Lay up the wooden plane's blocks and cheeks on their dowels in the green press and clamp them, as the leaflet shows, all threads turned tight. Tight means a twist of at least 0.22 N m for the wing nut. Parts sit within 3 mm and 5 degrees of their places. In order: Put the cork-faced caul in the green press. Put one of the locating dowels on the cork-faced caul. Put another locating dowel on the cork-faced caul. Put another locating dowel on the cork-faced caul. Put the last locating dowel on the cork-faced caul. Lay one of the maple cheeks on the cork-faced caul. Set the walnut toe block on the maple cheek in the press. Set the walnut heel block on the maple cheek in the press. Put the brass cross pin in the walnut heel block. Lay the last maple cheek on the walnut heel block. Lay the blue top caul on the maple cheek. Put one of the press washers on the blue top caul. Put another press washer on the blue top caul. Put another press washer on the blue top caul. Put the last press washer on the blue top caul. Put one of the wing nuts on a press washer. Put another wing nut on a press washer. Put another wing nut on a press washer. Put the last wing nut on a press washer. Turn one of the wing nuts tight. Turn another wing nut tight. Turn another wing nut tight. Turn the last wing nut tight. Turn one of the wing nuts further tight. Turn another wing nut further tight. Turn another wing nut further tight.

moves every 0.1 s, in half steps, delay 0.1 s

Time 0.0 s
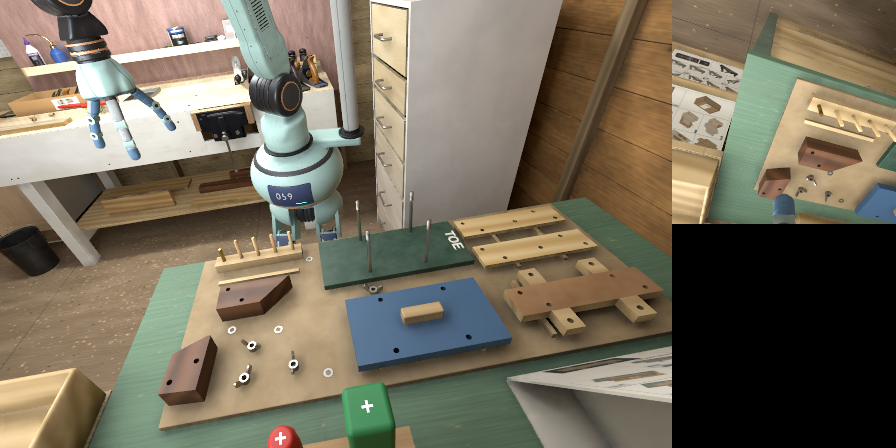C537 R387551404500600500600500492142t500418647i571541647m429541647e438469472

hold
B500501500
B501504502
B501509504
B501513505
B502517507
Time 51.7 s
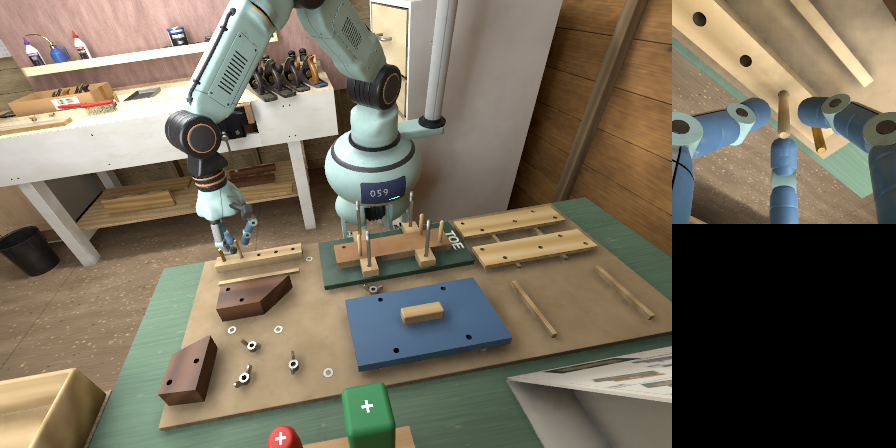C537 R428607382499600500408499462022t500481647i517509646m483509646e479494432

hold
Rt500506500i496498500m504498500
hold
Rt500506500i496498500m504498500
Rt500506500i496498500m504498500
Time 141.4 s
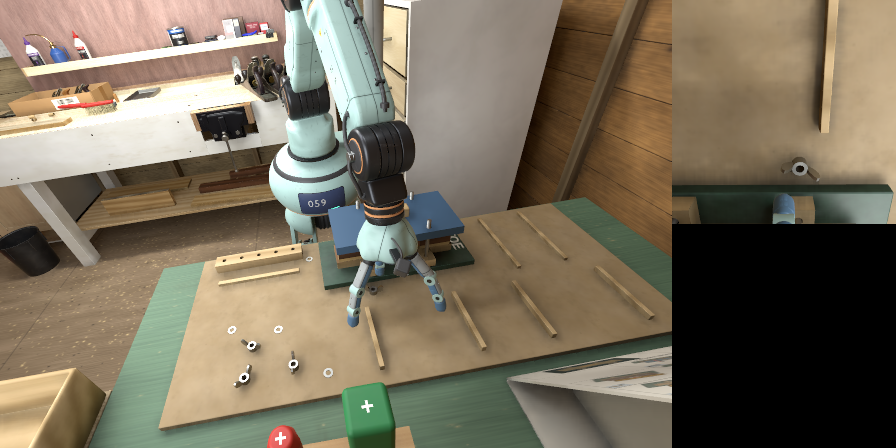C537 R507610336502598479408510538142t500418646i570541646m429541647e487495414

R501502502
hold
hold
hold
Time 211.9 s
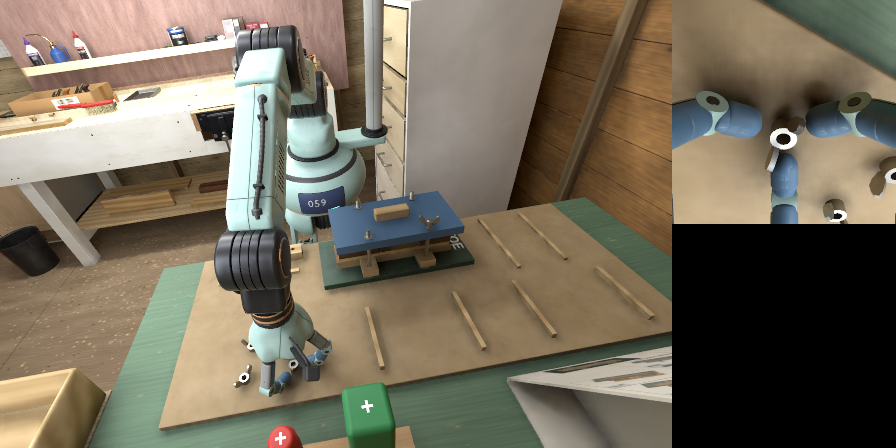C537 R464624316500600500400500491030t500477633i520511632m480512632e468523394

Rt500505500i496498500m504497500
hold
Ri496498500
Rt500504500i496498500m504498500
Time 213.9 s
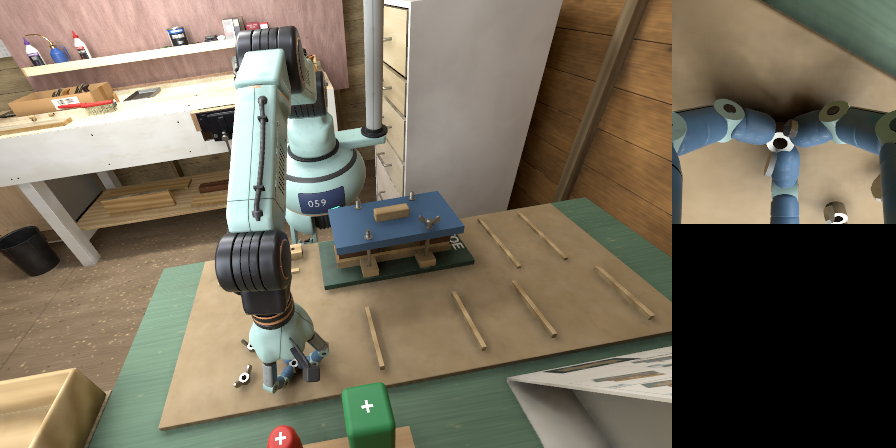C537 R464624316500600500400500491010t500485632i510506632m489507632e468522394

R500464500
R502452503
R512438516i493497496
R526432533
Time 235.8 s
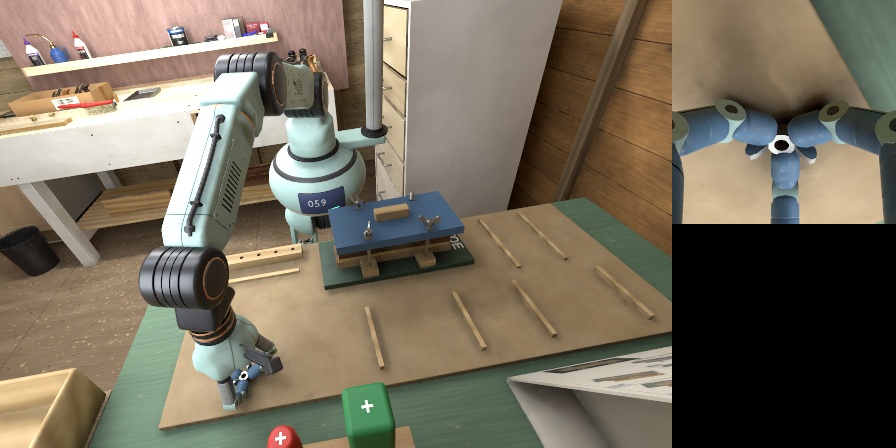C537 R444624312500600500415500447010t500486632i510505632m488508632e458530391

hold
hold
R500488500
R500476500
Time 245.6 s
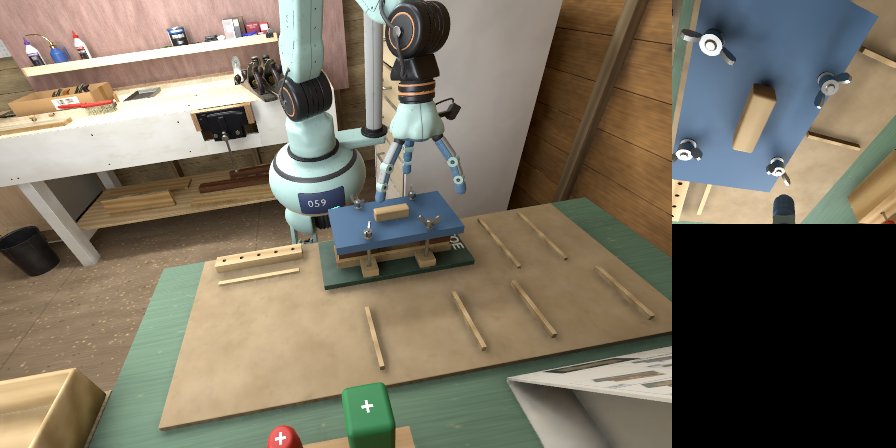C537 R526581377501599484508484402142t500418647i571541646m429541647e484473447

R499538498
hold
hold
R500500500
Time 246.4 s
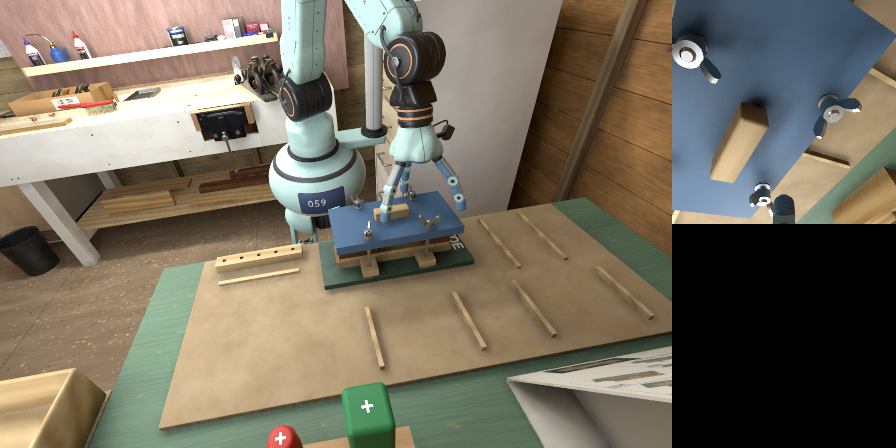C537 R528588377502598483511483402142t500418647i571541646m429541647e487474445

R543502490
R532502470
R511500456
R490500457t500503501
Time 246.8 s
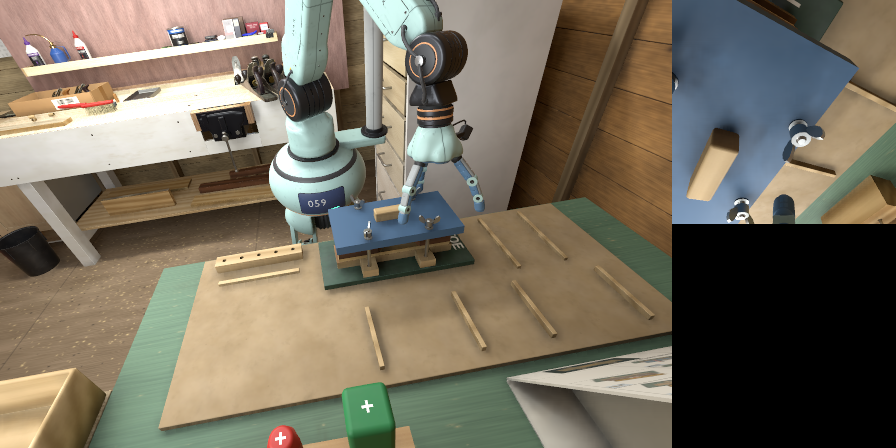C537 R535588372502599483511483402142t500415645i571541646m429541647e491477440

R467500470t500504502
R456500489t500505502
R454500513
R467500533
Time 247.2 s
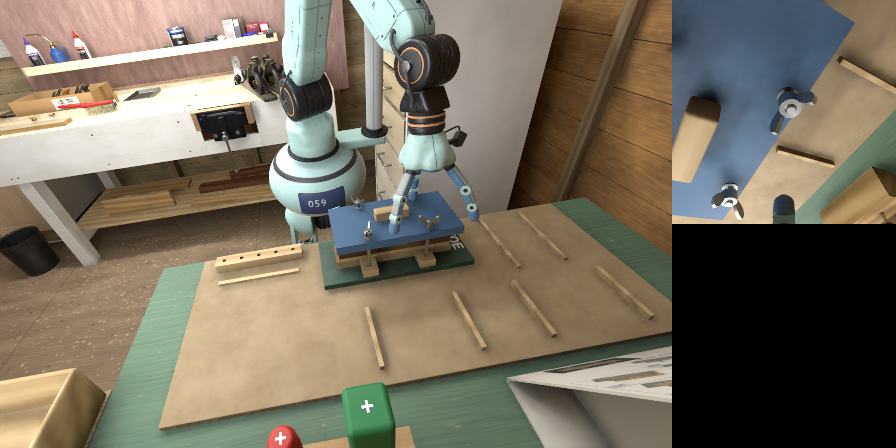C537 R527588369502598483510483402142t500421648i571541646m429541647e488476441

R490500546
R516502543t500497499
R535502529t500495498
R545500508t500494498
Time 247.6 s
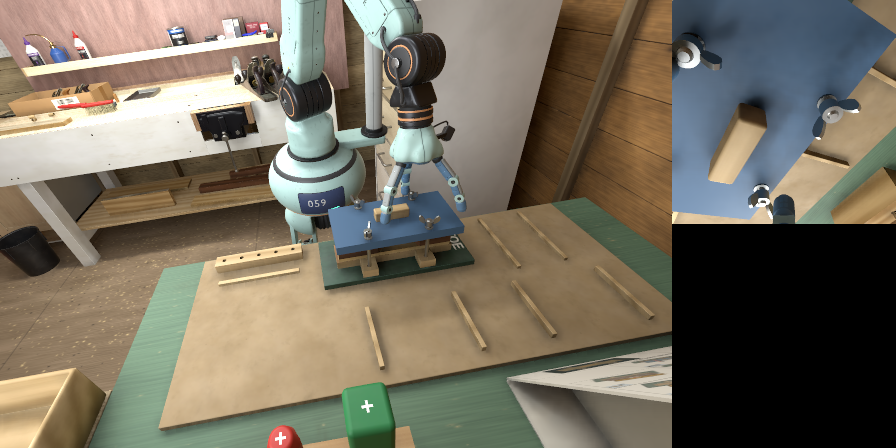C537 R528588377502598482511482402142t500421648i571541646m429541647e487474445

R543500484t500495498
R529500465
R507502454
R484502459t500503501
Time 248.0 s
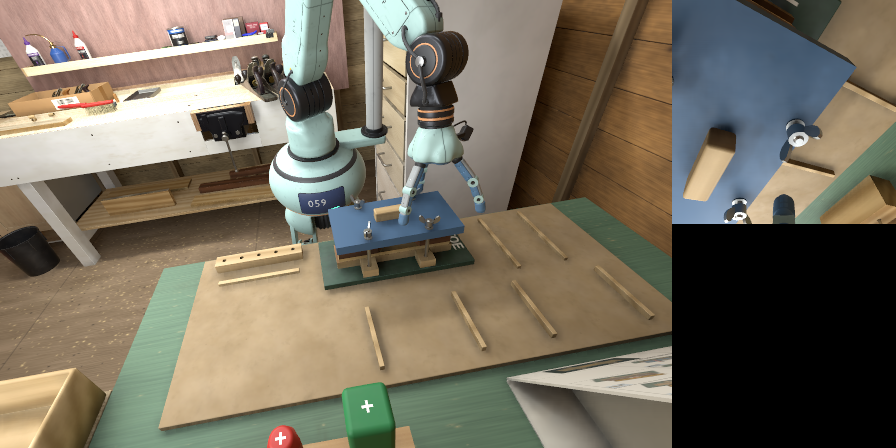C537 R534588372502599483511483402142t500413644i571541646m429541647e491477440

R464500473t500505502
R456500496t500506503
R455500520
R471500538t500501501
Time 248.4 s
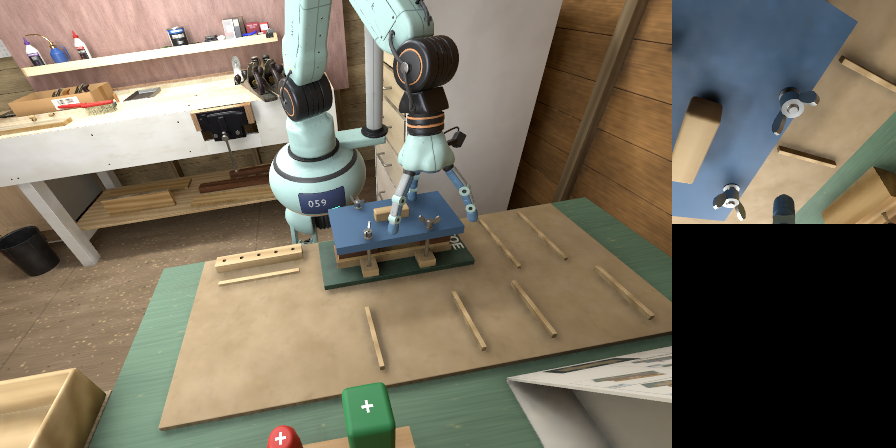C537 R528588369502598483510483402142t500420647i571541646m429541647e489477439

R497500548
R522502541
R540502525t500494498
R544500501t500494497
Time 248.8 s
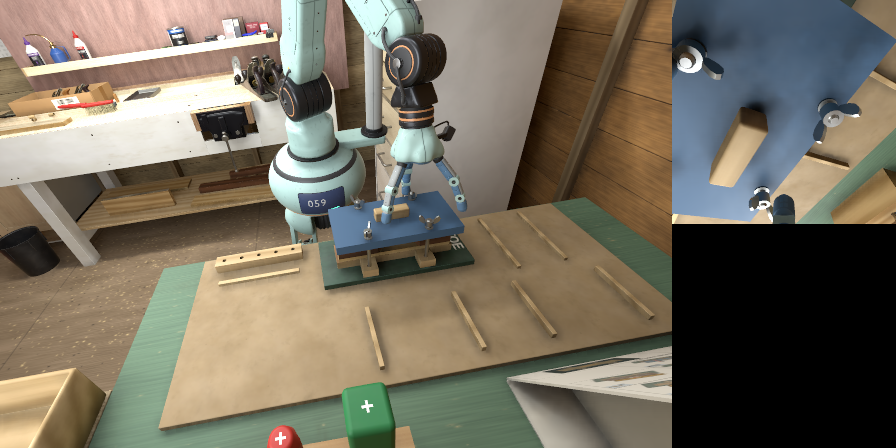C537 R529588377502598482511482402142t500420648i571541646m429541647e487475445

R541500478
R523502462t500499499
R500502454
R478500462t500503501
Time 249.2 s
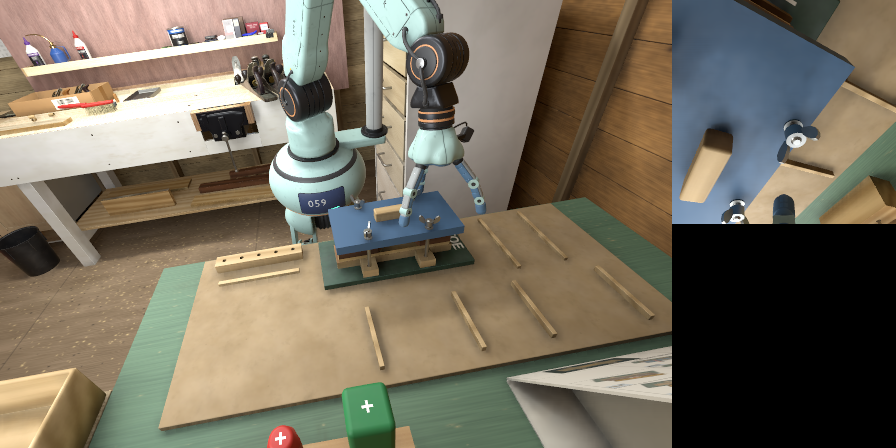C537 R534588371502599483511483402142t500413644i571541646m429541647e491478440

R460500478t500505502
R453500501t500506503
R457500526
R478500543t500501501
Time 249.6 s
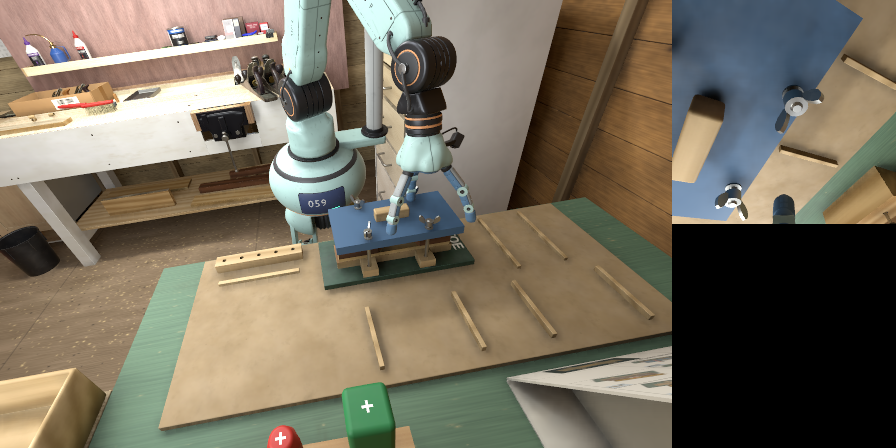C537 R527588369502598483510483402142t500420647i571541646m429541647e488477440

R504500548
R527502538t500496498
R542502518t500494497
R545500493
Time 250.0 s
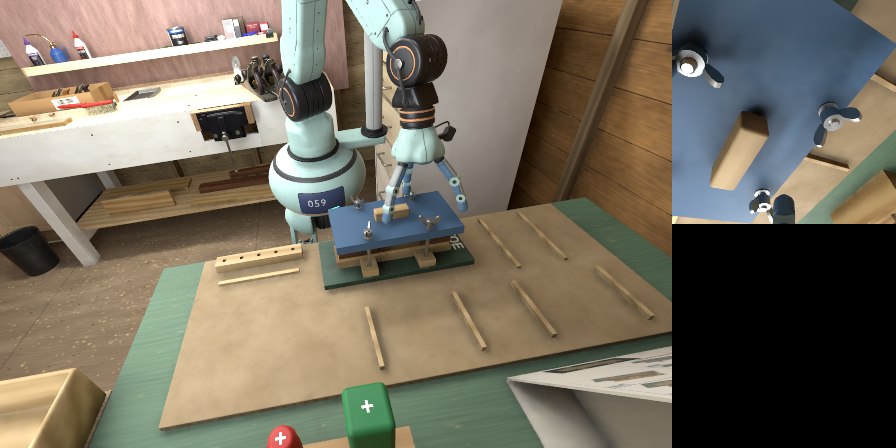C537 R530589378502598482511482402142t500420647i571541646m429541647e488475444

R538500471t500497499
R518500458
R493500455
R471500466t500504502
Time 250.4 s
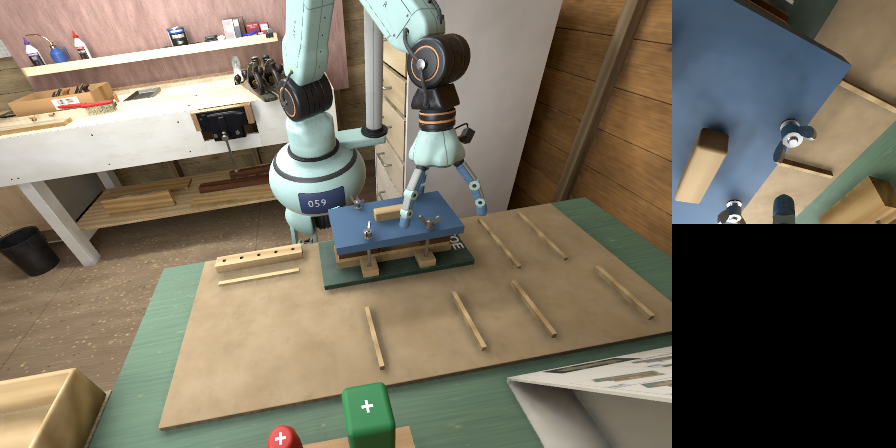C537 R534589370502599483511483402142t500413644i571541646m429541647e491478439

R456500486t500506502
R452502510t500506502
R463502531t500503501
R485500542
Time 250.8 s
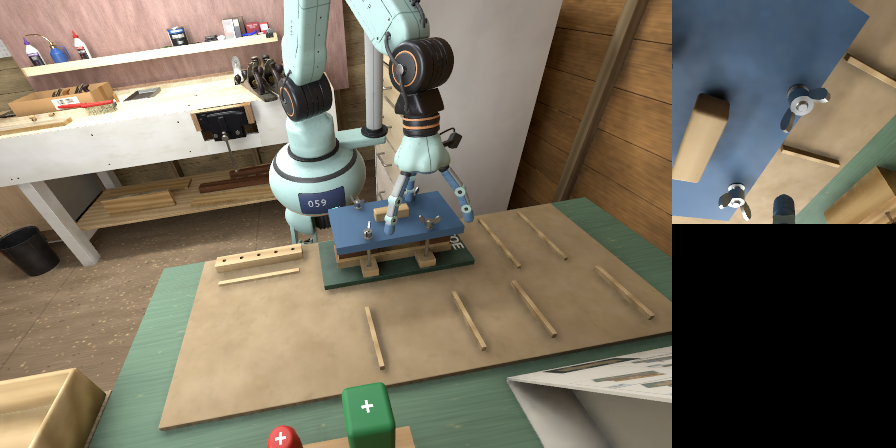C537 R526589371502598483510483402142t500422648i571541646m429541647e487476441

R510500545
R520500535t500495499
R514500517t500493498
Rt500494498
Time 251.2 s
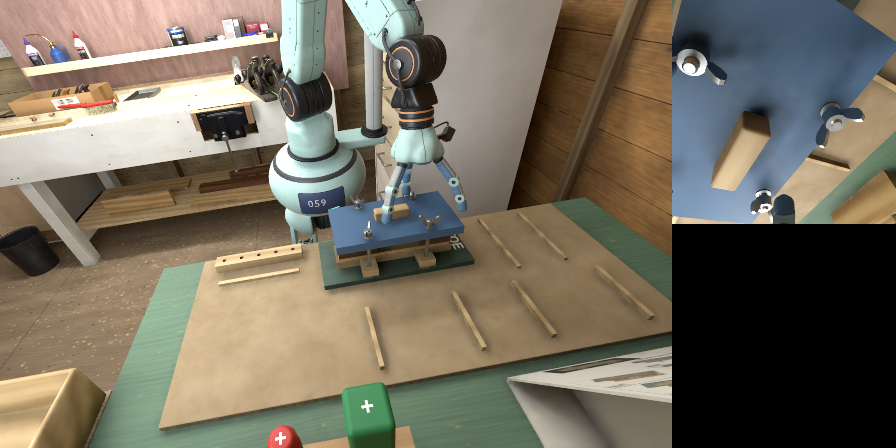C537 R528589378502598482511482402142t500420648i571541646m429541647e487474445

Rt500496498
hold
R501488502t500498499
R500464500
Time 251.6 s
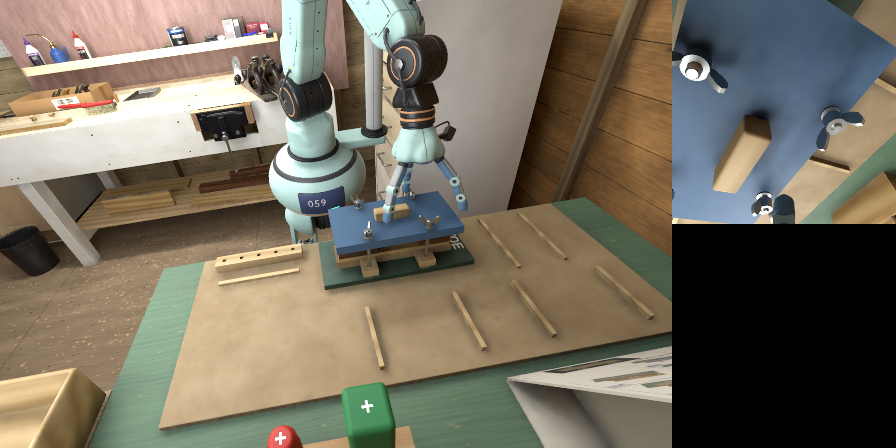C537 R528588378502598483511483402142t500416646i571541646m429541647e486474445

R505450484
R514450459500500500500t500502501
R522464430
R528484409t500502501
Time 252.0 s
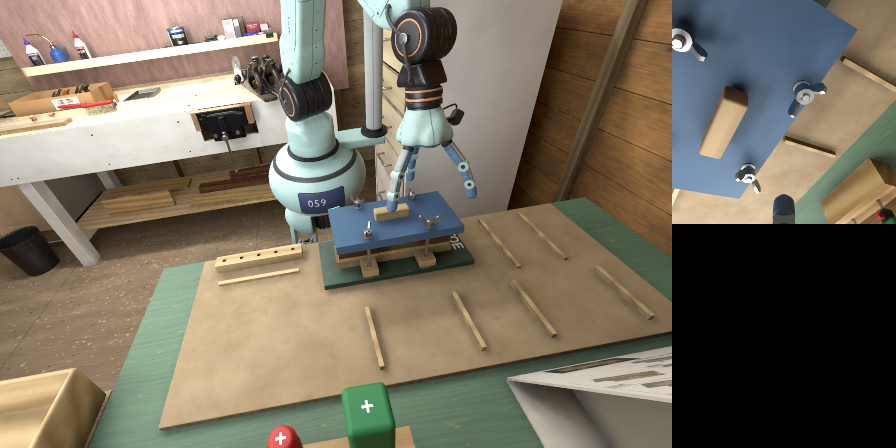C537 R530578370502598483511483402142t500417646i571541646m429541647e487475444

R530502408
R525514425t500501500
R515524448
R510530467
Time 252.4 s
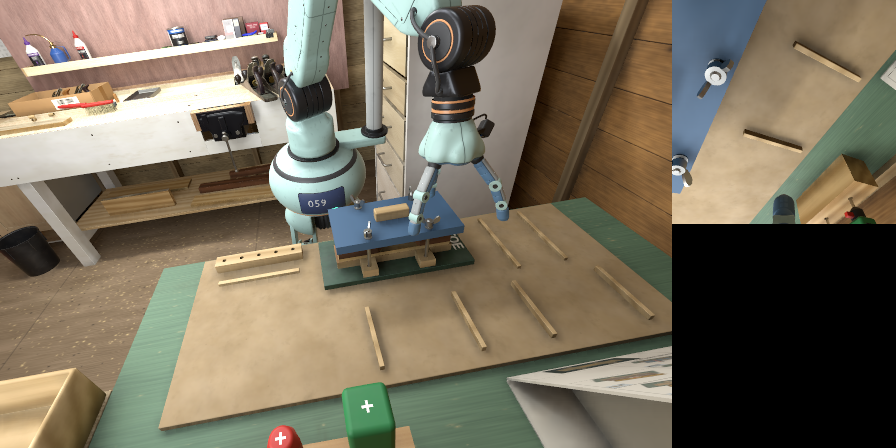C537 R536580353502599483511483402142t500418647i571541646m429541647e493483432

R506534485
R504536495
R502528499
R500512500
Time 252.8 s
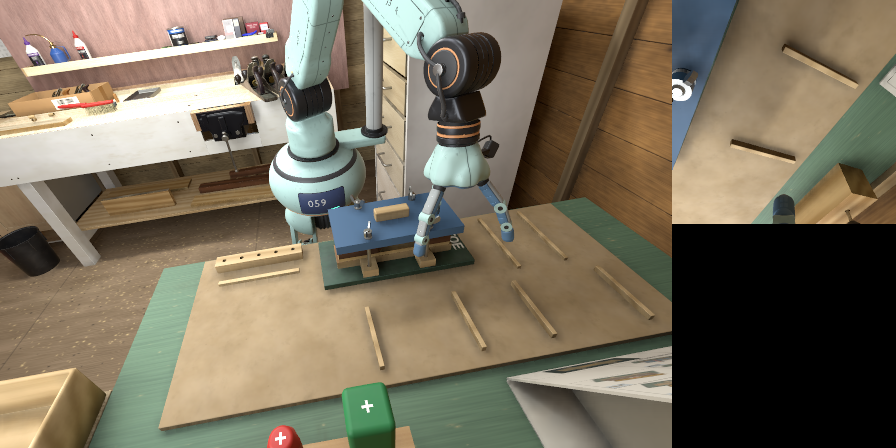C537 R537587351502599483511483402142t500418646i571541646m429541647e495486428

hold
hold
hold
R507500479
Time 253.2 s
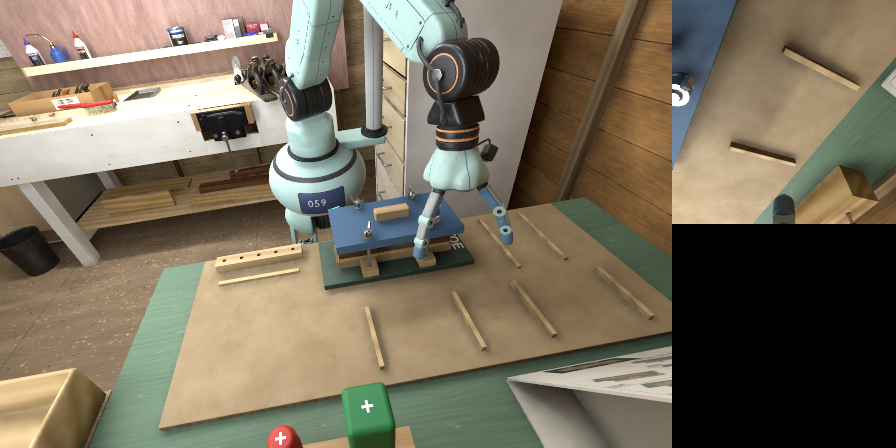C537 R536588351502598483511483402142t500418646i571541646m429541647e495486428

R509500460
R496502455
R476500463
R460500481
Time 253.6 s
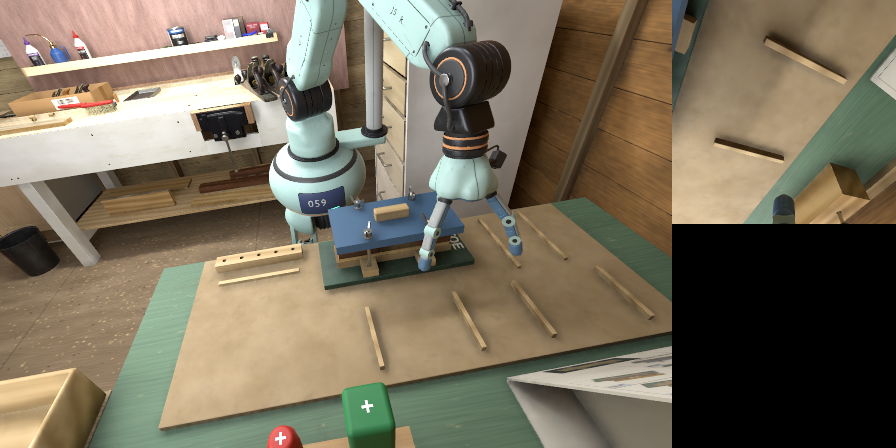C537 R536588343502599483511483402142t500415645i571541646m429541647e496490423

R454500503t500504502
R462500527
R480500543
R504500545
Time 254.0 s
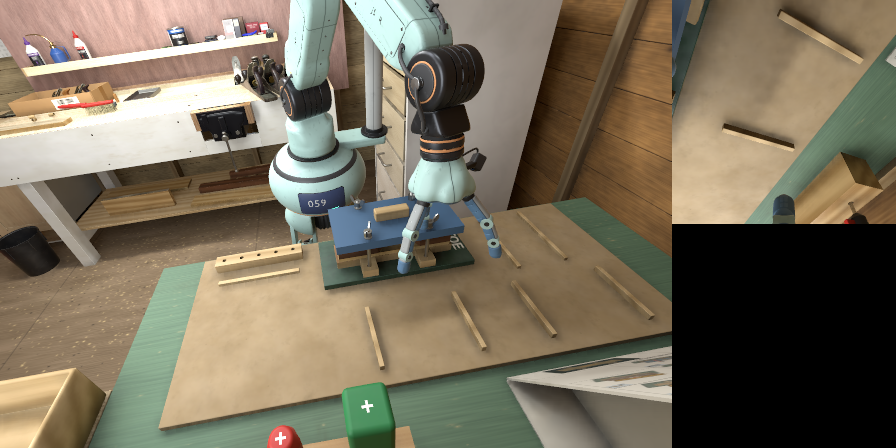C537 R529588346502598482511482402142t500422648i571541646m429541647e493487425

R527502538t500495498
R541502516t500494498
R546500494t500494498
R536500472
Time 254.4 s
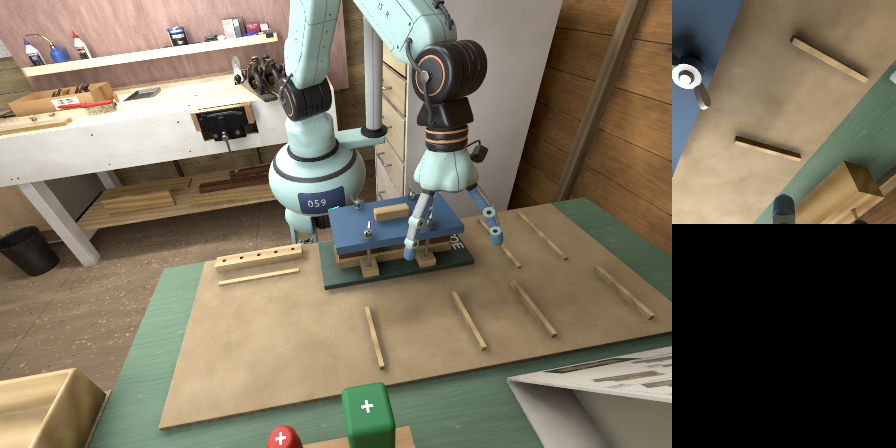C537 R535588351502598483512482402142t500416646i571541646m429541647e495486428

R517500456
R491502456
R471502466t500504501
R457500488t500506502
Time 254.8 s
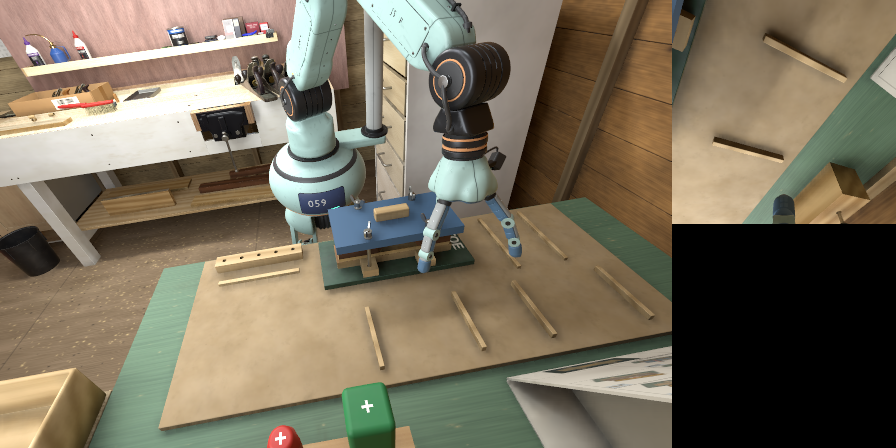C537 R536588343502598483510483402142t500413645i571541646m429541647e496490423

R449500509t500506502
R463500531
R487500545
R514500545t500497499
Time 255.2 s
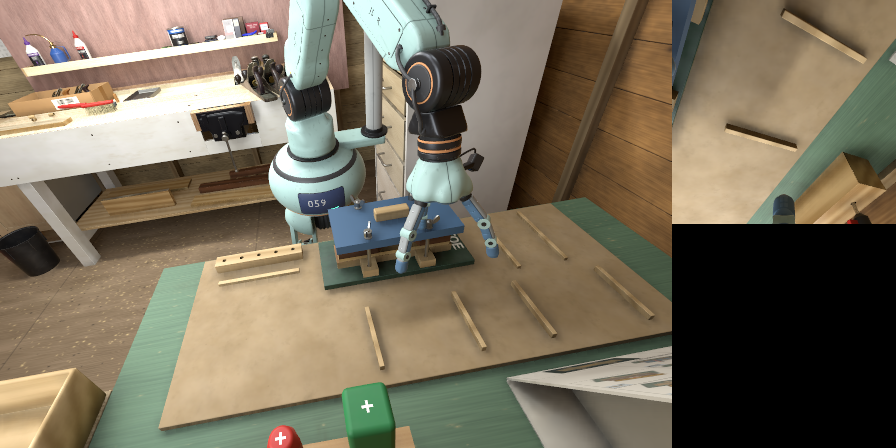C537 R528588348502598482511482402142t500423648i571541646m429541647e492485427

R533500533
R543502510t500494498
R545502486t500495498
R531502465
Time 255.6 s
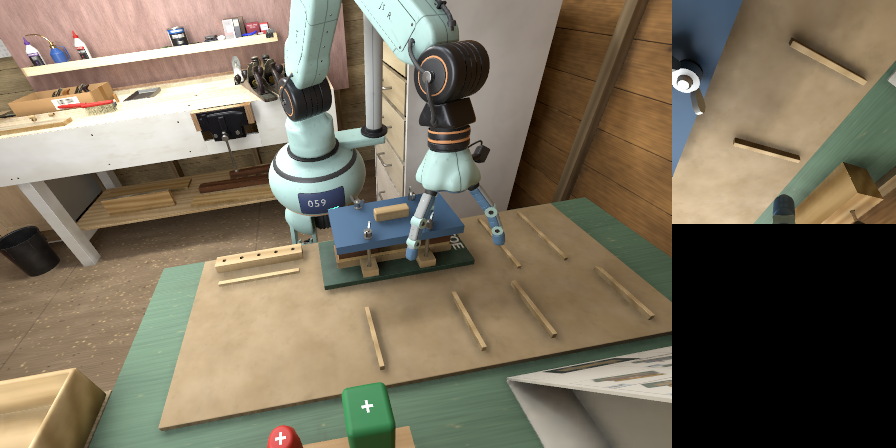C537 R536588351502598483512483402142t500416646i571541646m429541647e495486427

R510500454
R485500458t500503501
R465500471t500505502
R457500493t500506503
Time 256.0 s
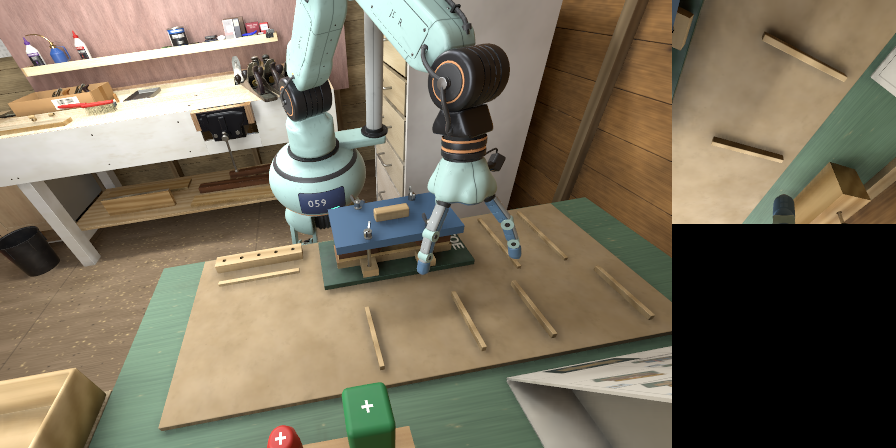C537 R535588343502598483510483402142t500415645i571541646m429541647e496490423

R452502517
R470500536t500502501
R493500546t500499499
R519500541t500496499
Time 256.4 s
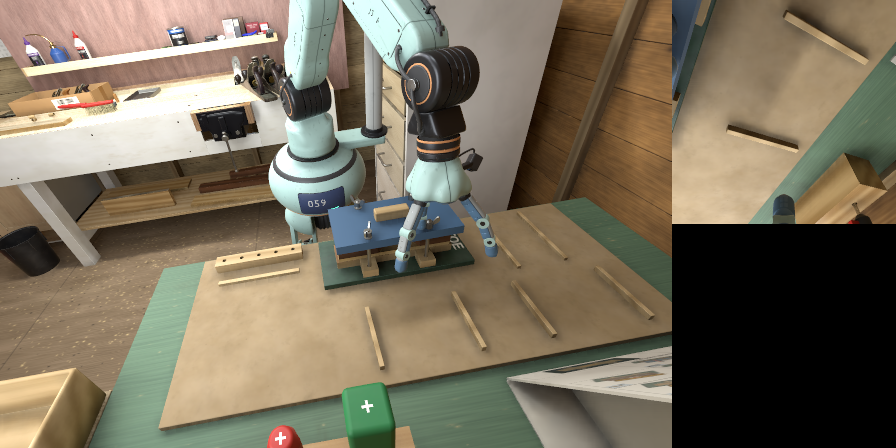C537 R528588347502598482511482402142t500423649i571541646m429541647e492486426

R536500527t500493498
R544500504t500494498
R544500481t500496498
R526502462
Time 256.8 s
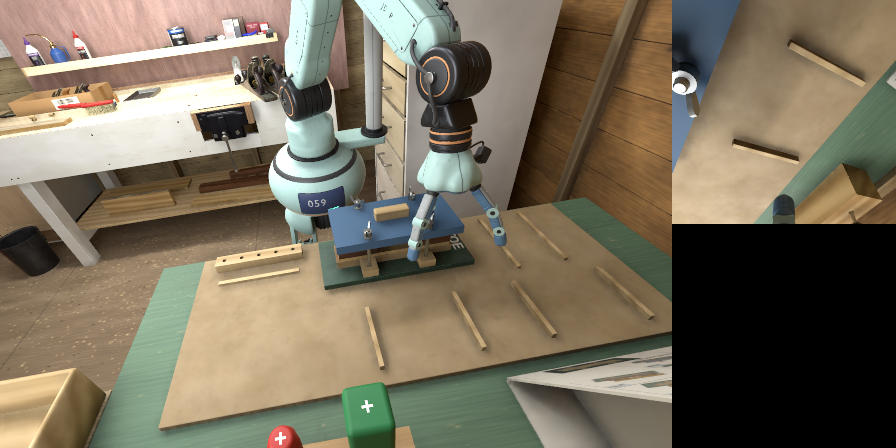C537 R536588350502598483512483402142t500415646i571541646m429541647e496487427

R503502455
R478500462t500503501
R462500474t500505502
R454500500t500506502
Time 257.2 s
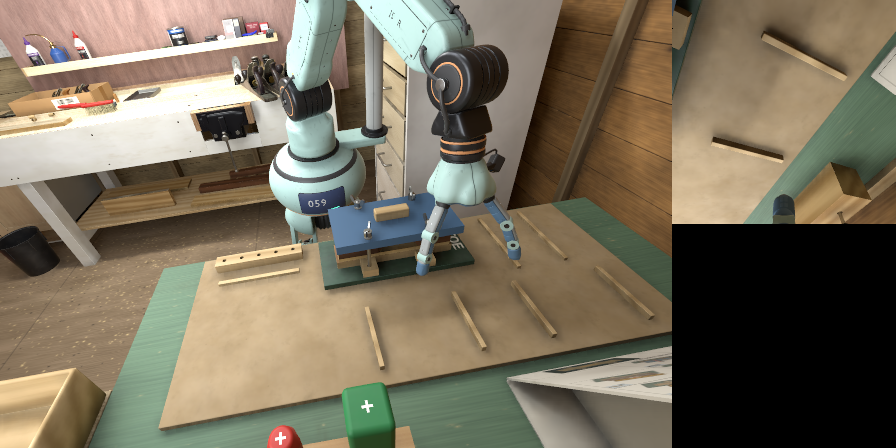C537 R534589342502598483510483402142t500415645i571541646m429541647e496490423

R456500522t500504502
R475500540
R501502547t500498500
R525502539
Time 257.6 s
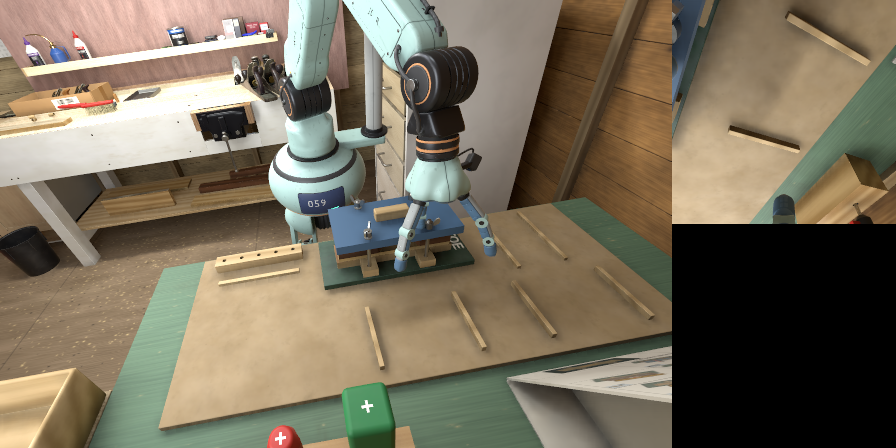C537 R529589349502598482511482402142t500423649i571541646m429541647e492485428

R539500521t500494498
R543500497t500494497
R541500478
R527500479
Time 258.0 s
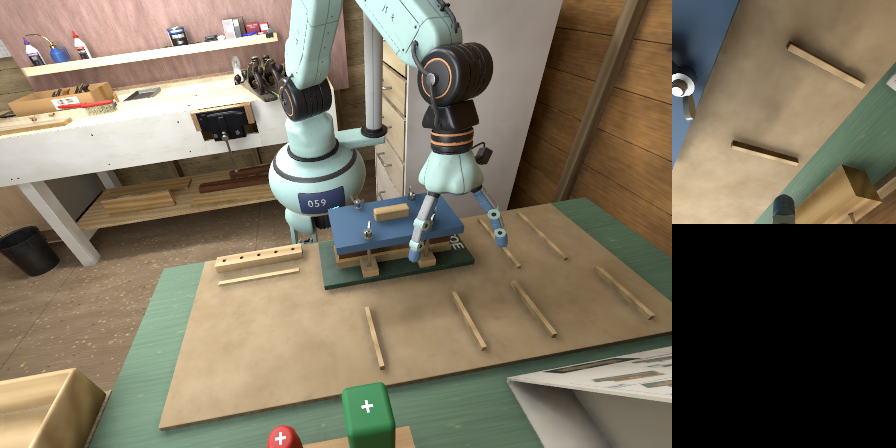C537 R537589350502598483512483402142t500414645i571541646m429541647e496487427

Rt500503501
Rt500505502
Rt500506503
R502496496t500507503
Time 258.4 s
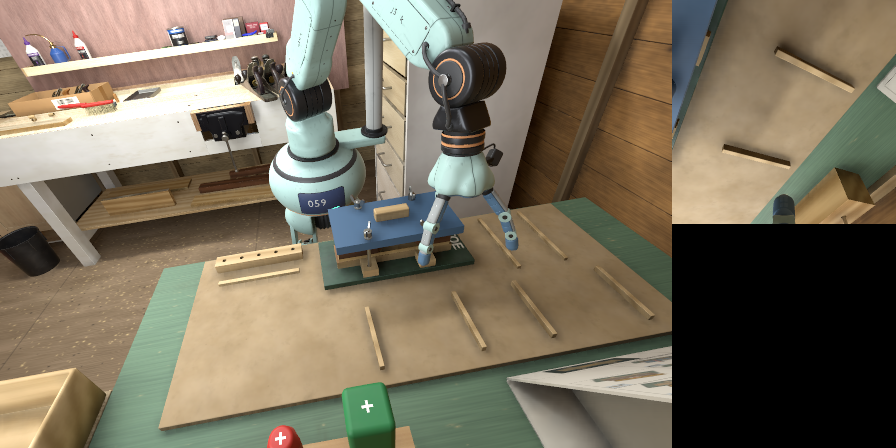C537 R538589349502598483512483402142t500413644i571541646m429541647e497488426

R502480496t500507503
R499460496t500507503
R482444496t500508503
R460444498t500504502
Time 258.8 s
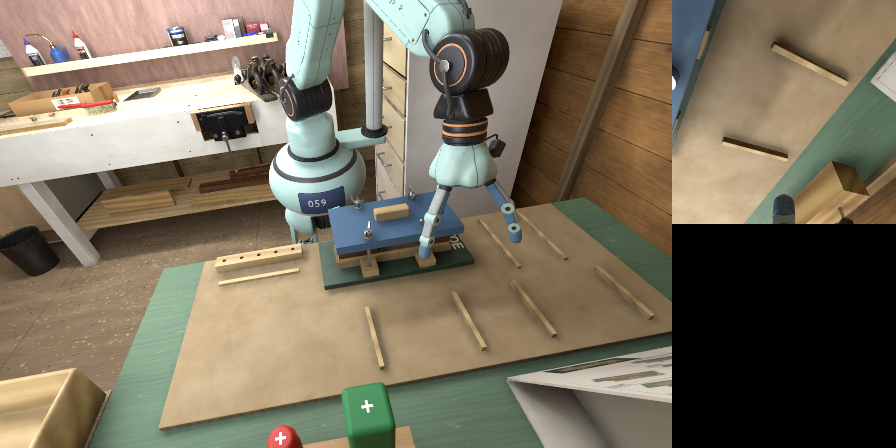C537 R536582349502598483511482402142t500420647i571541646m429541647e495485428

R432460497t500499499
R412480498t500497499
R405488498t500497499
R405492498
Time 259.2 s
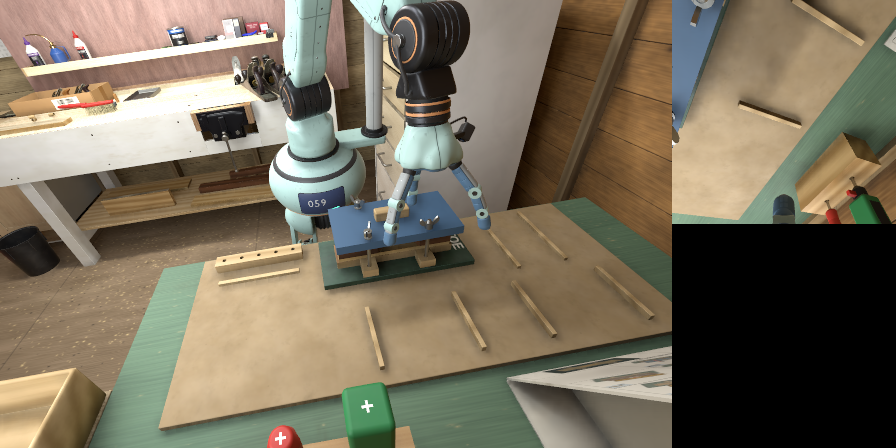C537 R519576348502598482511482402142t500419647i571541646m429541647e486480433

R406498497
R414508496
R438532498
R464556500
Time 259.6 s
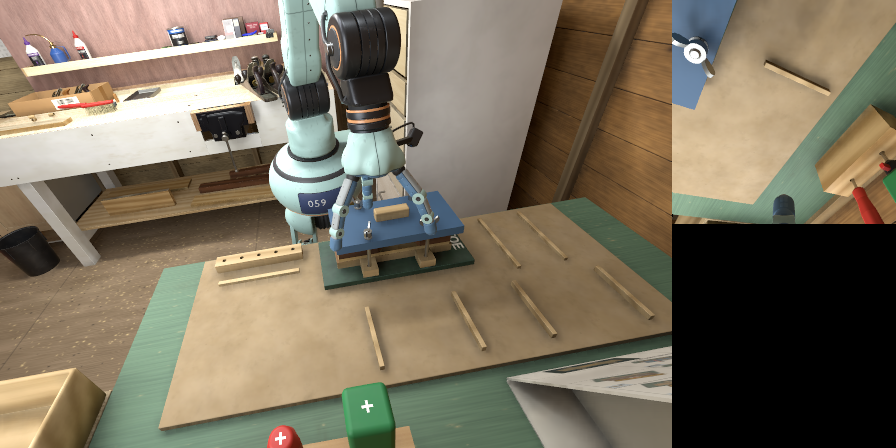C537 R501578347503598483511482402142t500418647i571541646m429541647e480479434

R487556500
R497544500
R500522500
hold
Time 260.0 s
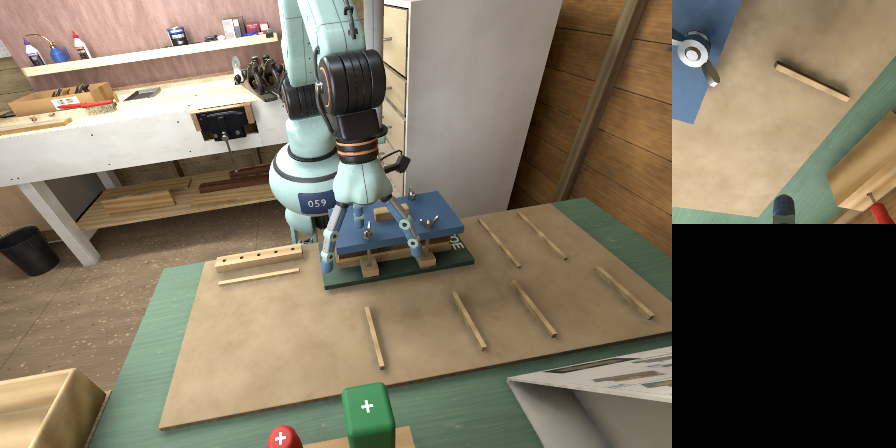C537 R499588347502598483511483402142t500418647i571541646m429541647e480481430

R500500500
hold
R503500500
R521500504
R538500506
R541500491
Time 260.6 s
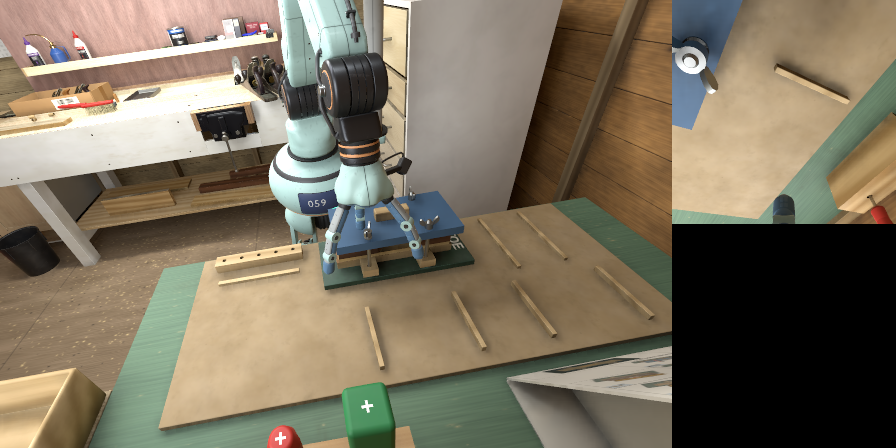C537 R502588348502598483511483402142t500418647i571541646m429541647e482481430

R535500470
R515502458
R493502455t500503501
R468500469t500504501
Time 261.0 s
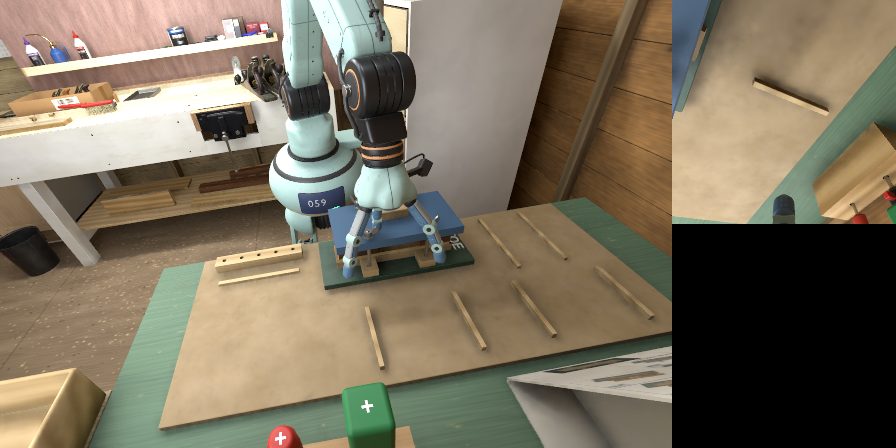C537 R508588343502599483511483402142t500415646i571541646m429541647e484484426

R455500487t500505501
R456500512t500504501
R465502533
R488500543t500499500
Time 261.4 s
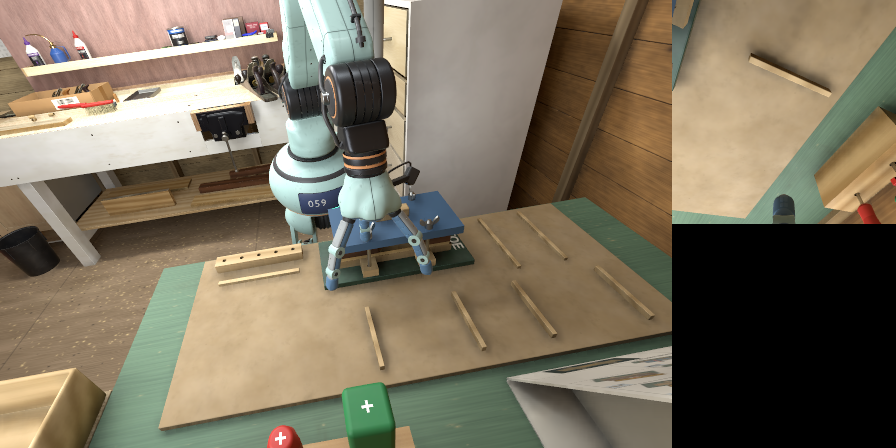C537 R500588341502598483511482402142t500422647i571541646m429541647e481483427

R512500544t500497499
R533500530t500495499
R544500511t500494498
R545500486t500495499
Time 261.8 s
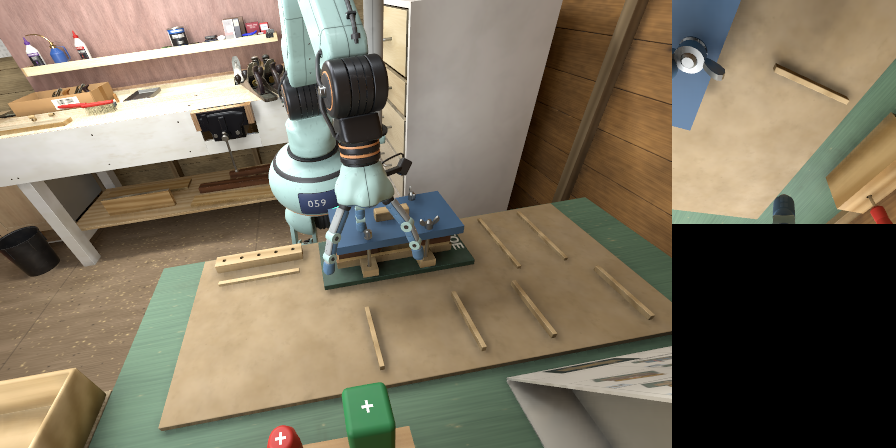C537 R503588348502598482512482402142t500420647i571541646m429541647e482481430

R534502466t500497499
R510502457
R484500457t500503501
R464500473t500505502
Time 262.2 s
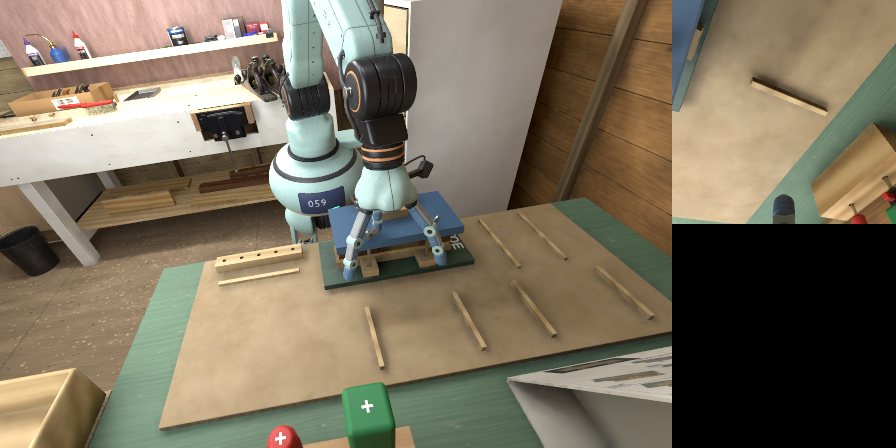C537 R507588341502599483511483402142t500413645i571541646m429541647e484485424

R454500493t500506502
R456502519t500504502
R470502536
R494500545
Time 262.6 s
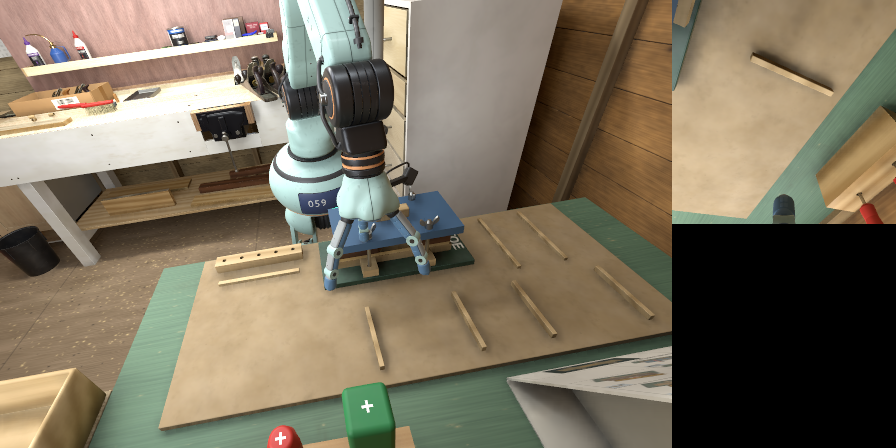C537 R500588340502598483510483402142t500420647i571541646m429541647e481484425

R518500542
R538500526t500494497
R546500504t500494497
R541500481t500495498
